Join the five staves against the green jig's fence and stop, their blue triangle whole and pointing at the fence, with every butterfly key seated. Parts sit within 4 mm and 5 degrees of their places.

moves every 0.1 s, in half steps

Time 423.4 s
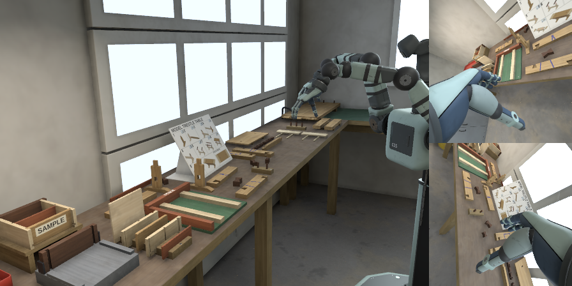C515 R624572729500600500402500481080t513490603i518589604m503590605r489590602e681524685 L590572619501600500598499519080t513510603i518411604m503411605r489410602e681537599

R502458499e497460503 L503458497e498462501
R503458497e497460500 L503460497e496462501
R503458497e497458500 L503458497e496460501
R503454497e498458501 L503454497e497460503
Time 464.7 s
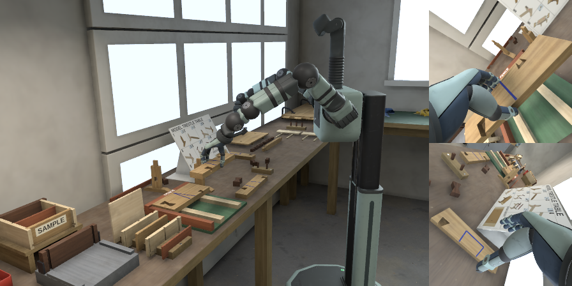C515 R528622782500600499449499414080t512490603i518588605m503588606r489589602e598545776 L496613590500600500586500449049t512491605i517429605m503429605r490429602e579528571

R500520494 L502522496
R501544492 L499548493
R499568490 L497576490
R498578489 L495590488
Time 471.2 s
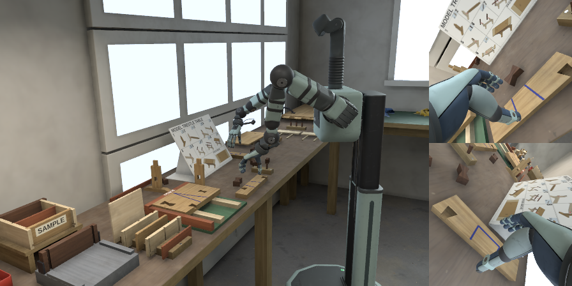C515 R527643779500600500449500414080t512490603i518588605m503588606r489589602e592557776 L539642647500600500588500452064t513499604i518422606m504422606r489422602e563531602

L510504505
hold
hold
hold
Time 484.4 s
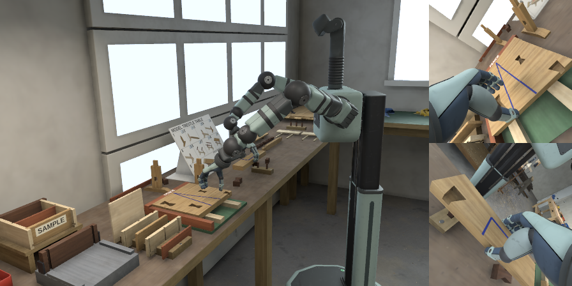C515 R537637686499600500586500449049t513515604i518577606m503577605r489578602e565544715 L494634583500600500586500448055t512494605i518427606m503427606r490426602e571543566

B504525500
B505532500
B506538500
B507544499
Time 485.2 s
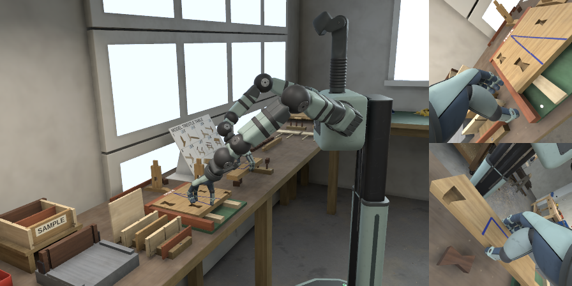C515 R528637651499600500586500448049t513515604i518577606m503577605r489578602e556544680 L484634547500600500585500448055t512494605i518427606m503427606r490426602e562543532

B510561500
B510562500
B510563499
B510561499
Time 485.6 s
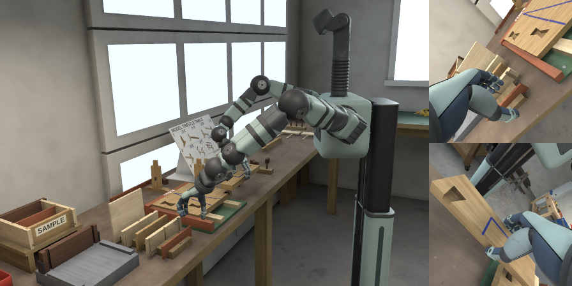C515 R522637625499600500586500448049t513515604i518577606m503577605r489578602e549544654 L478635521500600501585500448055t512494605i518427606m503427606r490426602e555543505

B510560500
B510557500
B509554500
B508549500
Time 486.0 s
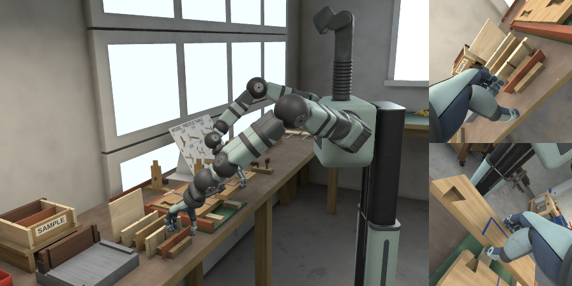C515 R515637600500600500586500448049t513515604i518577606m503577605r489578602e543544630 L471635496500600501585500448055t512494605i518427606m503427606r490426602e548543481

B507545500
B506540500
B505533500
B505526500
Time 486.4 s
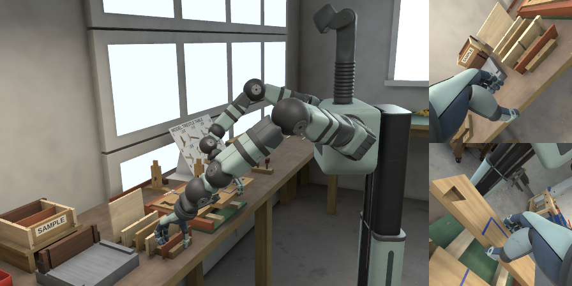C515 R511637583500600500586500448049t513515604i518577606m503577605r489578602e539544613 L467635479500600501585500448055t512494605i518427606m503427606r490426602e544543464

B504519499
B502512499
hold
hold
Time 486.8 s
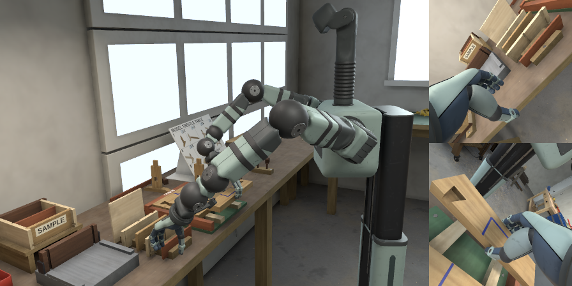C515 R509637578500600500585500448049t513515604i518577606m503577605r489578602e537544607 L465635474500600501585500448055t512494605i518427606m503427606r490426602e542543458

hold
hold
hold
hold
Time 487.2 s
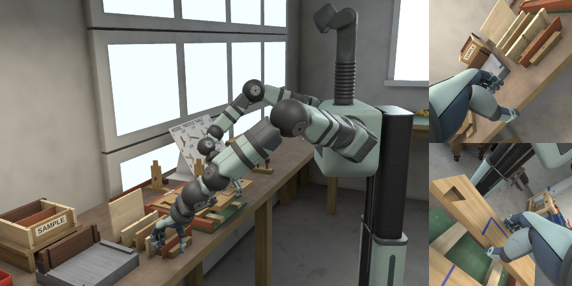C515 R510637578499600500585500448049t513515604i518577606m503577605r489578602e537544607 L465634475500600500585500448055t512494605i518427606m503427606r490426602e543543459

hold
hold
hold
hold
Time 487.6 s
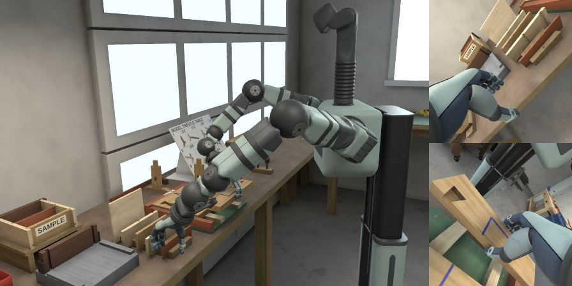C515 R510637578499600500586500448049t513515604i518577606m503577605r489578602e537544607 L465635474500600501585500448055t512494605i518427606m503427606r490426602e543543458

R495512507500498500500
R485526510
R482538513500496500500
R482542513500496500500
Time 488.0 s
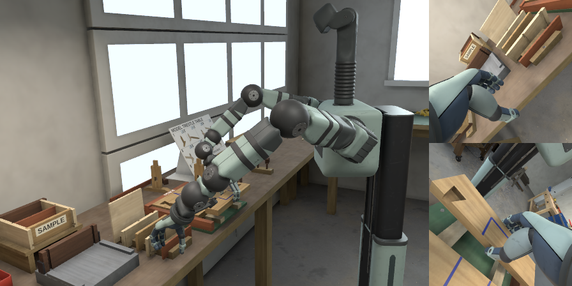C515 R507642579500600500586500450049t513515604i518577606m503577605r489578602e535550608 L465635474500600501585500448055t512494605i518427606m503427606r490426602e543543458

R490540506
R497534500
R499522493
R498510491t501523494i499490500m501491499r500497500
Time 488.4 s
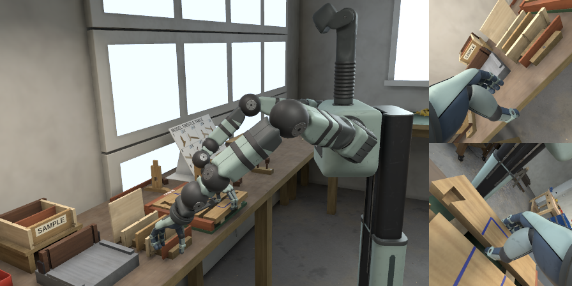C515 R505650579500600500587500451049t513515604i518577606m503577605r489578602e534558607 L465635474500600500585500448055t512494605i518427606m503427606r490426602e543543458

R498502494t500508499i500497500m500497500r500499500
R502500499t500499500i500501500m500501500r500501500
hold
Rt499500500i500501500m500501500r500501500
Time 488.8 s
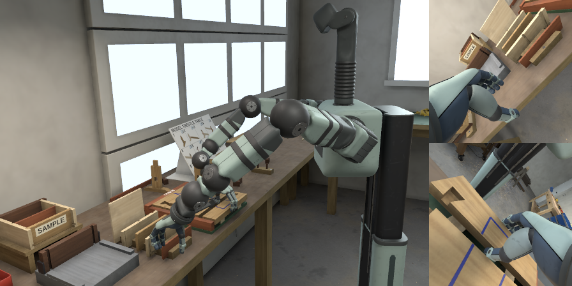C515 R504650578500600500587500451053t514513605i518579606m503579605r489579602e533559606 L465634474500600500585500448055t512494605i518427606m503427606r490426602e543543458

Rt499500500r500501500
Rt499498499i500502500m500502500r500502500
R504500502
Rr500501500
Ri500499500m500499500r500499500
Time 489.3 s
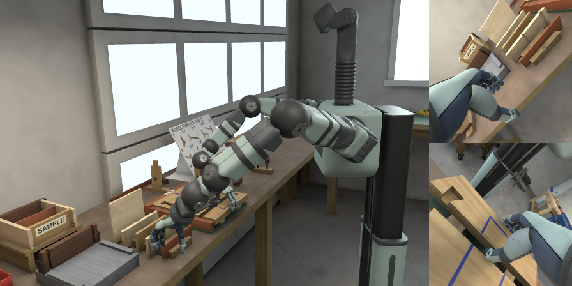C515 R504651578499600500587501450055t514513604i518581606m503581605r489580602e533559606 L465635474500600501585500448055t512494605i518427606m503427606r490426602e542543458

R504498502501500502500t498498500i500498500r500497500
R507492499508500512500t498497500i500497500m500498500
R510486499515500527500i500497500m500497500r500497500
R510482499519498534500t500500501
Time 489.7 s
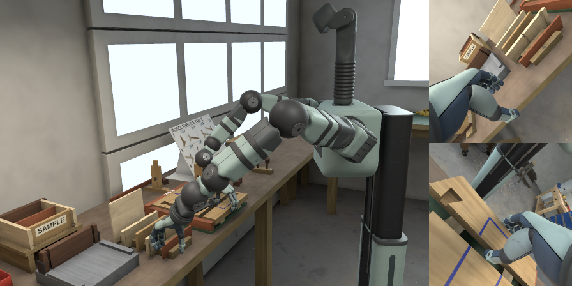C515 R504649578490599506586512451055t512511604i518578606m503579605r489578602e535551601 L465635475500600500585500448055t512494605i518427606m503427606r490426602e543543458

R508484503519498531500m500497500e528438444
R491490508513500521500t501502500r500499500e511474480
R474496512r500498500
R468500515
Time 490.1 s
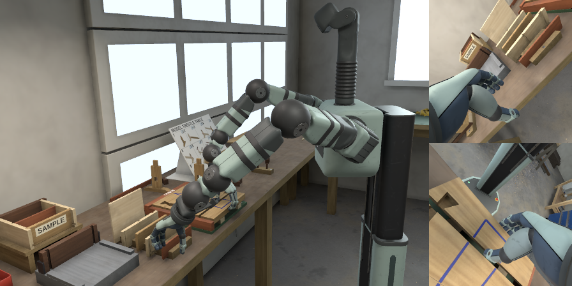C515 R502647579474596515583530453053t513512604i518577606m503577605r489576602e539543594 L466634474500600501585500448055t512494605i518427606m503427606r490426602e542543459

R476502512r500498500
R487500506
Ri500496501m499495500r500495500
R492500507m499494500r500494501
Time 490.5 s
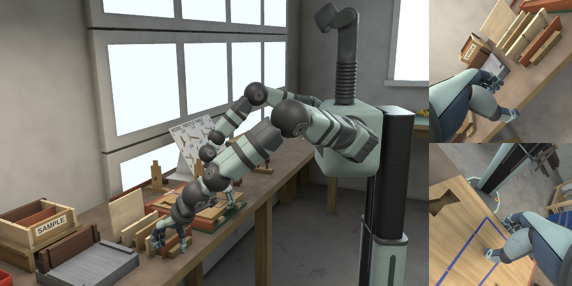C515 R500647580475596514584528453055t513512604i519581605m503580605r490579602e538546596 L466634474500600501585500448055t512494605i518427606m503427606r490426602e542543459

Ri499494501m499493500r500493501
Rm500492500r500492501
Ri499493501r500491500 Lt500502500i500498500m500499500r500501500
Ri500492501m500491500r500491500 Lt500507500i501492500m500495500r500514497
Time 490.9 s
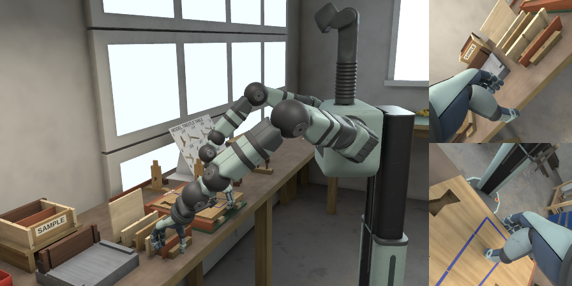C515 R500647580476596514584528454055t513512604i518580606m503579605r489578602e537546596 L466634474500600501585500448055t512495605i518426606m503427606r490426602e542543459

Ri500492501m500491500r500490500 Lt500512500i501490500m501489500r501533482
Ri500492501m500490500 Lt500514499i502487499m502486500r501535465
Ri499492501r500490500 Lm502489499r501524462
Ri499492501m500490500r500490500 Lr501509474
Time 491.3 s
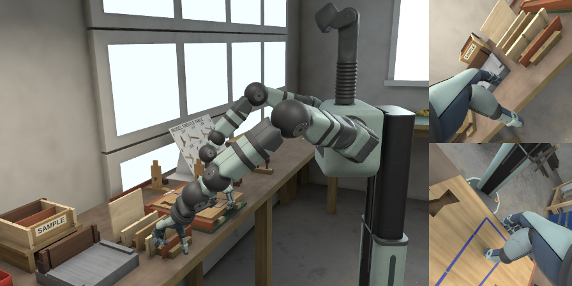C515 R500647580476596514584528454053t513512604i518578606m503578605r489576602e537546596 L466634474500600501585500448080t512508604i520412605m505413606r491465569e542543459

Ri499492501r500490500 Lr501502489
Rm500490500r500490500 Lm500499500r501500495
Ri500492500r500490500 Lr500499496
Ri500492500r500489500
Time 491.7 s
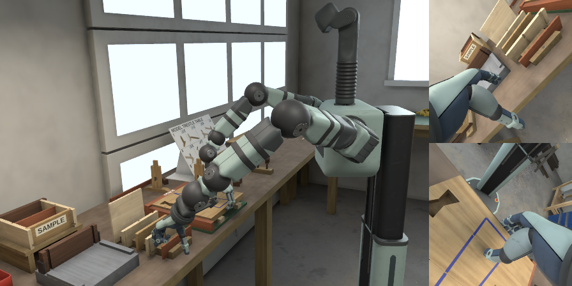C515 R500647580476596514584528454052t513512604i518578606m503577606r489575602e537546596 L466634474500600501585500448080t512510603i520411604m505410605r492466557e542543459

Ri500492500m500490499 Lr500500499
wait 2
Rr500490499
R491496508 L497496505t500494501i500505501m500503500
R503490503498504501500r500490499 L484484512500494500500t500490501i500508501m500506500
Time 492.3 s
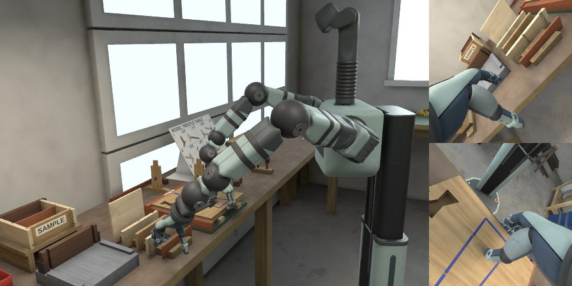C515 R501647579476596514584528454051t513512604i518576606m503575605r489574602e537546596 L465634475500600501586500448080t512507604i520414605m505412605r492466556e542543459

R513478500497504497500i499493501 L469468519498488501500t500488501i500510501m500509500
R511462498492502488500 L453450528498482501500t500489500i500510500m500510500
R508450503487504479500 L444436533500478500500t500495500i500510500m500511500
R507454523486512478500t500499500i500504499m500502500r500503501 L441432535500478500500t500495500i500504500m500505500
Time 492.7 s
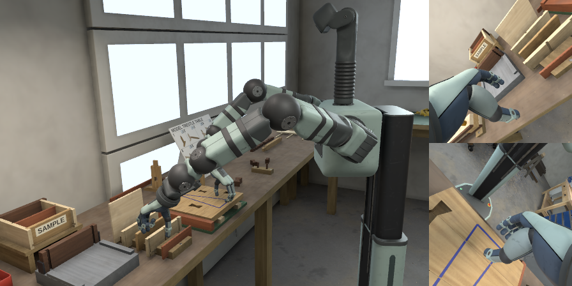C515 R502639579487599508585516450044t513512604i517570607m503567605r489565601e538543600 L453623480500600500592500461057t513496604i520427605m505424605r492466556e539540465

R504466547487520482500t500496501i500507499m500506501r500507501 L442436534500478500500i500503500m500505500
R503484568490528488500t500493501r500507500 L453446528500482500500t500495500i500501500m500501500
R504498581495532494500t500494500m500503500r500505500 L467462520498486501500t500489500i500504500m500504500r500500498
R503502587497534497500t500497500i500500499 L485478510t500499500i500501500m500502500r500500499
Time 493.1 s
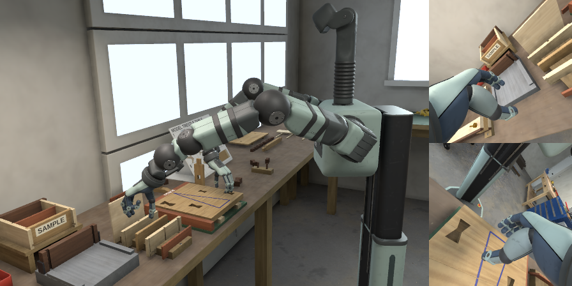C515 R503637594495600504573506432056t513506605i517577606m503573605r489573602e538543616 L443614485500600500596500472046t513488605i520430606m505428605r492466555e535539474

R502502588497536497500 Lt500503500m500502500r500500501
R502502585497536497500i500498500 L504498499r500500501
R502502585497534497500i500498500
R501502587497534497500i500498500
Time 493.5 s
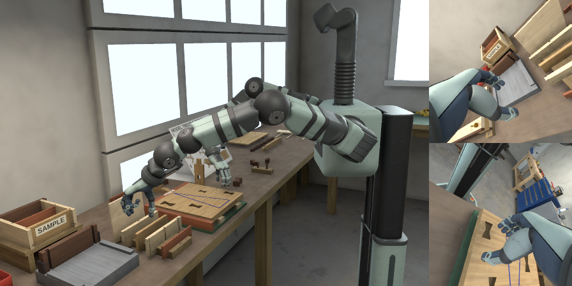C515 R503637612499600502553503415056t513505605i517574605m503573605r489574602e542544631 L443613485500600500596500472051t512492605i520429605m505429605r492466556e535539475

R502504582496532498500
R502502567496526498500i500499500
R502500546499520498500 L503498500
R501498523500510500500
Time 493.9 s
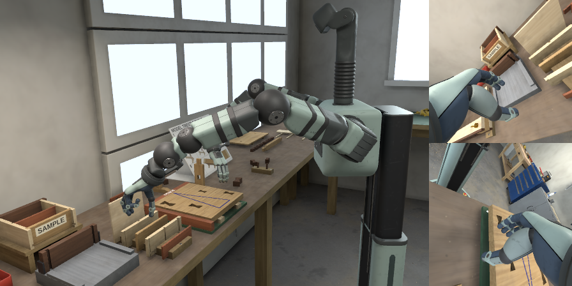C515 R503638625500600500537500407055t513505605i517573605m503573605r489574602e546546642 L443613485500600499596500472051t512492605i520429605m505429605r492466556e535539475

R502498506
hold
hold
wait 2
R503498497
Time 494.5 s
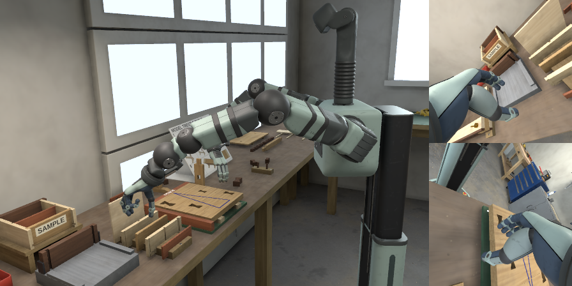C515 R503638626500600500537500407055t513505605i517573605m503573605r489574602e546547643 L443613485500600499596500472051t512492605i520429605m505429605r492466556e535539475

hold
hold
hold
B500499499
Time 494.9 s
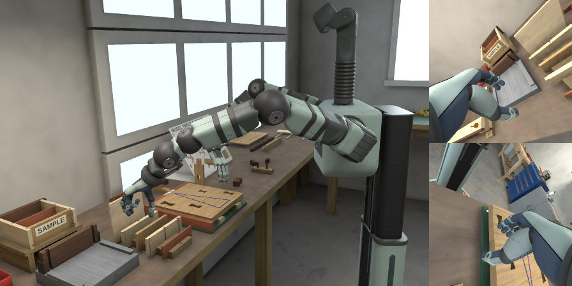C515 R503638625500600500537500407055t513505605i517573605m503573605r489574602e546546642 L443613485500600499596500472051t512492605i520429605m505429605r492466556e535539475

B502496493
R503500500 B506491482
L502498506500500500500 B509485469
B512478457
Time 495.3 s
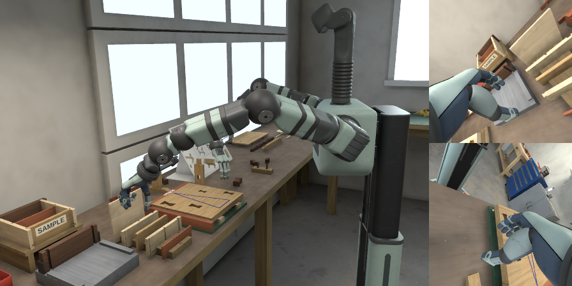C515 R505638637500600501531501405055t513505605i517573605m503573605r489574602e549547650 L437614501500600500594500466051t512492605i520429605m505429605r492466556e529539483

B515472447
B518467439
B519464432
B520461427
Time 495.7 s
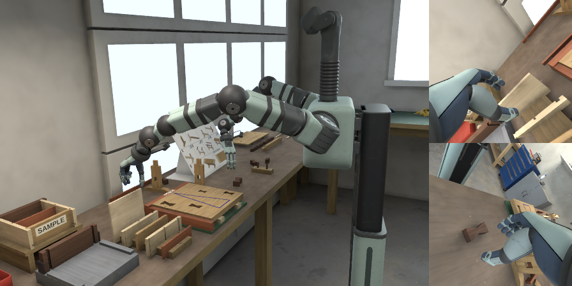C515 R517638673500600500512500401055t513505605i517573605m503573605r489574602e562547675 L425614553500600500586500449051t512492605i520429605m505429605r492466556e513539515

B521460423
B521459422
B521459423
B520461426
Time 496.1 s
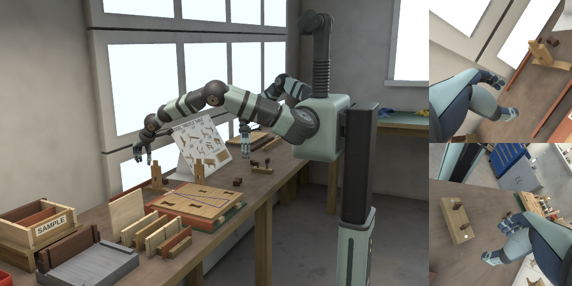C515 R541638712500600500489500401055t513505605i517573605m503573605r489574602e585546703 L423614616500600500572500430051t512492605i520429605m505429605r492466556e501539558

B519464431
B517467437
B515472446
R500496494 B512477456
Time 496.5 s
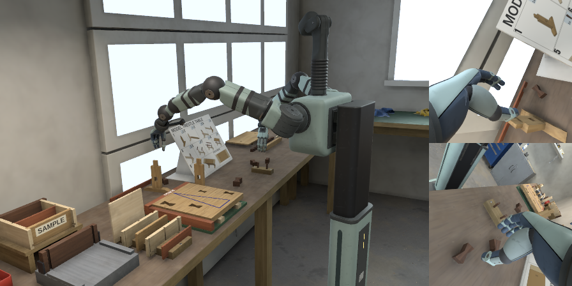C515 R566638738500600500472500404055t513505605i517573605m503573605r489574602e609546722 L433613664500600499558500419051t512492605i520429605m505429605r492466556e498539596

B509483468
B506490480
hold
hold
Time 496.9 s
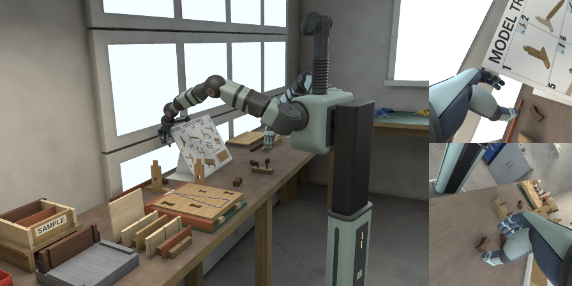C515 R574638744500600500467500406055t513505605i517573605m503573605r489574602e618546728 L437613677500600500554500416051t512492605i520429605m505429605r492466556e499539609

hold
hold
hold
hold
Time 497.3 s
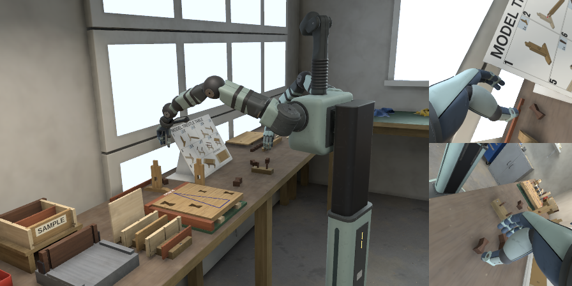C515 R573638743500600500467500406055t513505605i517573605m503573605r489574602e617547728 L437613676500600500554500416051t512492605i520429605m505429605r492466556e499539609

Ri500501500
Rt500496500i501505500m500503500r500494499 L502498496
Rt500491500i501508501m501508501r501477491
Rt500487499i502513500m502513501r502462472
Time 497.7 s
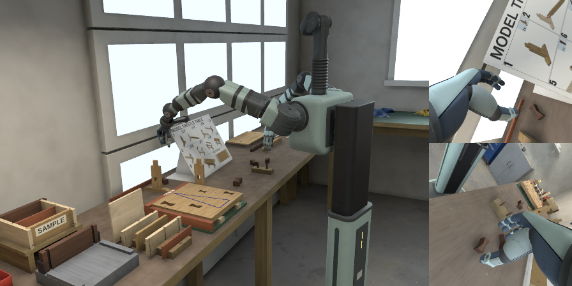C515 R573638743500600500467500406068t513499605i518580606m504579606r490557597e617546728 L437613676500600500554500416051t512492605i520429605m505429605r492466556e499539609

Rt500488499i502508500m502513500r502469459
Ri501507498r502485464
hold
Ri500502499
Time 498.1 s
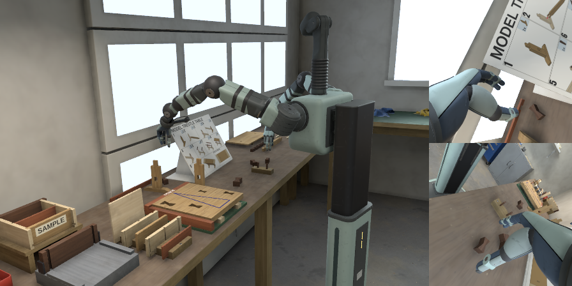C515 R573638743500600500467500406080t513490603i519586605m505589605r492534556e617547728 L437613676500600500554500416051t512492605i520429605m505429605r492466556e499539609

hold
R497504497t500505501i500498500m500497500 L500508494
R490514495t500508501i501495500m500493500 L494526490
R486522493500498500500t500510501i501493500m500490500 L488552486500498500500
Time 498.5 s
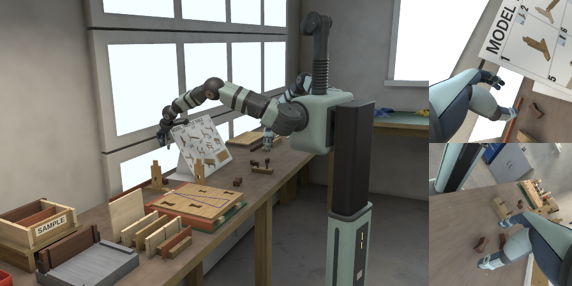C515 R572640743500600500467500406073t513496604i520580607m505585605r492534556e616548728 L436617675500600500554500416051t512492605i520429605m505429605r492466556e498541609

R484524493t500511501i501494499m500489500 L487574488
R488518495t500511500m500489500 L492588491500498500500
R495508497t500511500i500496499m500489500 L498590494
Rt500504500i500493500m500495500 L500578494
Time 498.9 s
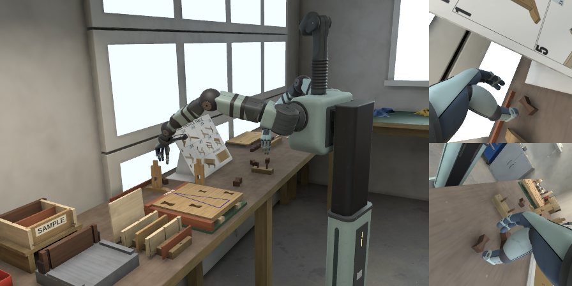C515 R569643742500600500468500405051t513509605i520573606m505571605r492534556e614552728 L434636674500600499555499417051t512492605i520429605m505429605r492466556e495552611

Rt500504500i500497500m500495500 L502562496
Ri500497500 L503540497
Rt500499500i500501500m500499500
Rt500507499i499496499m500496499r500500499
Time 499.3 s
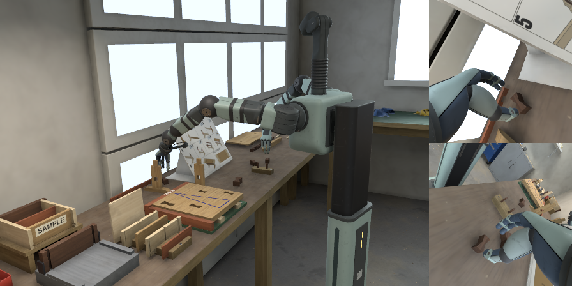C515 R569643742500600500468500405046t513510605i520570606m505568605r492534556e614551728 L434643674500600500555500417051t512492605i520429605m505429605r492466556e494559612

Rt500501500i500499500m500499500r499500500
Rt500501500m500499500 L503498497
Rt500498500i500499500m500501500
hold
Rr501500500 L502498496
hold
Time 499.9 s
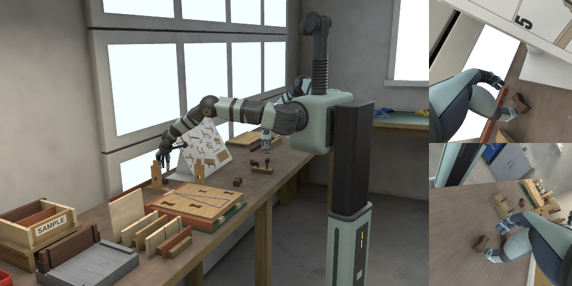C515 R569643742500600500468500405043t513512604i520567605m505567605r491534556e614551728 L434643673500600500555500417051t512492605i520429605m505429605r492466556e494559612

hold
hold
R502514499500498500500 L500516497
R503532500 L500536497
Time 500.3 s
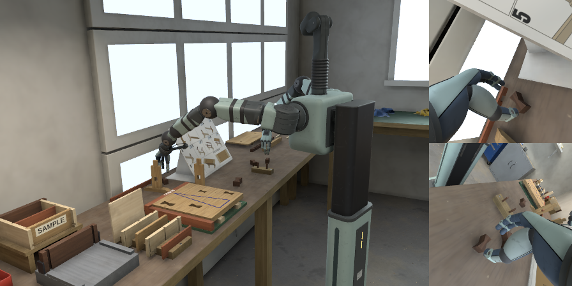C515 R570646742500600500469500405043t513512604i520567605m505567605r492534556e614552728 L433646673500600500555500417051t512492605i520429605m505429605r492466556e494560612

R501542502 L499548498
R500542500t500502500i500498500m500499500 L499548498t500498500i500501500m500502500
R502536499t500505500i500495500m500495500 L500544497t500495500i500505500m500505500
R503528497i500495500 L503532497
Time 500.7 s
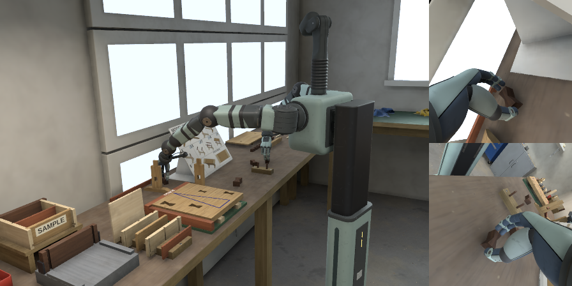C515 R569654743500600500469500405037t513514604i520564605m505564605r492534556e612560729 L433656673500600499555500417045t512490605i520432605m505432605r492466556e494569614

R503516497t500505500i500495500m500495500 L504516499t500495500i500505500m500505500
R503504497t500504500i500495500m500495500 Lt500496500i500505500m500505500
Rt500504500i500495500m500495500 L503498497t500496500i500505500m500505500
Rt500504499i500498499m500498499 Lt500499500i500501500m500501500
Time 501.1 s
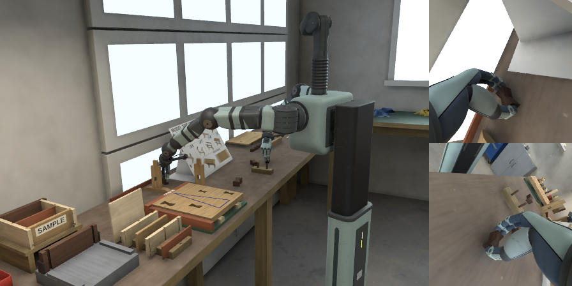C515 R569656743500600500469500405031t513516605i520560606m505560605r492534556e612562729 L433657673500600500555500417039t512488605i520436606m505436605r492466556e494571615

Rt501517496i499493498m500494498r500500498 Lt501487498i499505499m500504499r500500499
Rt503528491i499488497m500489496 Lt502475494i499511498m500510497r500500497
Rt503530489i498486496m500487495r500500497 Lt503468490i499515496m500514495
Rt503530489i498484495m499485494 Lt503470491
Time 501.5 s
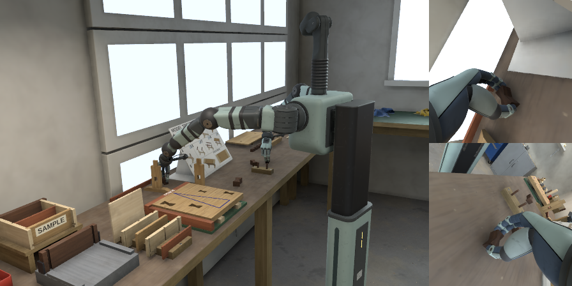C515 R569656743500600500469500405028t513519604i520560605m506560605r492534553e612562729 L433658673500600500555500417036t513485604i520436605m506436605r492466553e494571615

R502494499i498483495r500500498 L503494497t503469490i498518496m499517495r500500498
R502476499r500500498 L503472497i498517496r500500498
R503456497m500485495r500500498 L503448497m499516495r500500498
R503434497 L506422498
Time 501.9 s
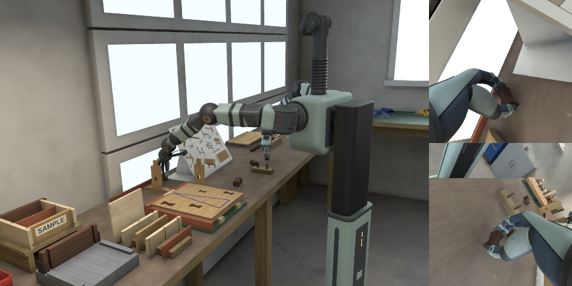C515 R569650743500600500469500405028t513519604i519560605m505560605r492534551e612558729 L433651673500600500555500417036t513485604i520437605m505437605r492466551e494566614

R503422497r500500498 L509404498r500500498
R502426499 L507392496
R503444497 L507388496
R502470499r500501498 L507388496r500499498
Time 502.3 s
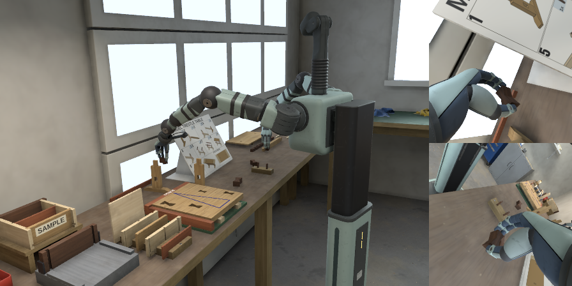C515 R569636743500600500469500405028t513519604i519560605m505560605r492534549e615547727 L434628673500600500555500417036t513485604i520437605m505437605r492466549e495549610

R500488500500498500500 L509388498500498500500
R502498499 L510390497
L511388498e521450487
Ri499484496r499501499 L522392495500498500500r500499499
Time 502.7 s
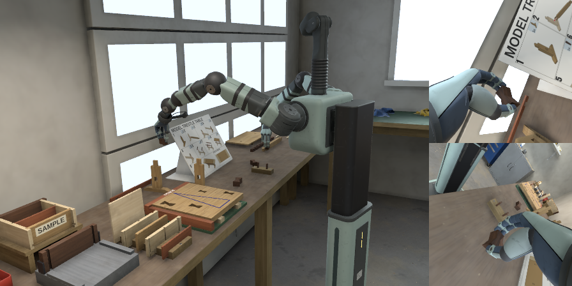C515 R569635743500600500470500405028t513519604i520560605m505560605r492535547e615547727 L435604673499600500556500417036t513485604i520437605m505437605r492465548e500535606

L536406490500494500500
L567446482499490498500
L591490477499486498500
L603524475500484500500
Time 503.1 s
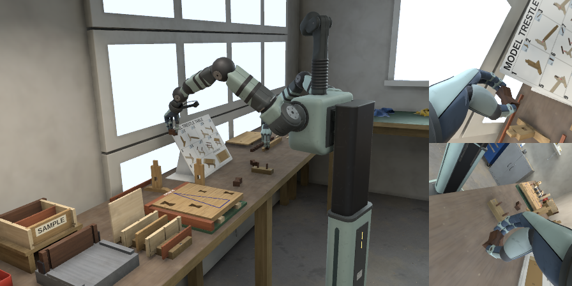C515 R569635743500600500470500405028t513519604i520560605m505560605r491536546e615547727 L450596669500600500563500422036t513485604i520437605m505437605r492464547e508522599

L603538475500484500500
L603546475500486500500
L601546476500486500500
L598544476499486498500e514486501
